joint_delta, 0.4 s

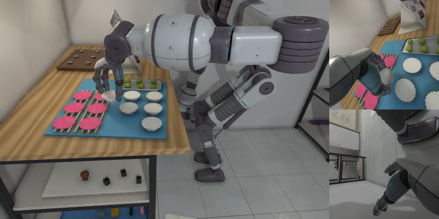R joints 37 17 -65 25 60 -84 -53, 6 -357 232, -80 -60 1, -47 62 -62, 119, tips 21 -14 152, 30 130 154, 6 130 155. L joints 130 99 -104 115 104 -52 -29, 554 512 910, 0 0 -100, -78 63 0, 64, tips 22 -16 153, 33 -100 155, 9 -100 155. Torso joints 379. Base. Camera 333 1229 1306, 2 -84 -54, -100 -5 3

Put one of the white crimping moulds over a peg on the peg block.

R500500500499500500500500t500500500i500500500m500500500 L472384516485511520505485t501485499i499507500m500508499 B500500500
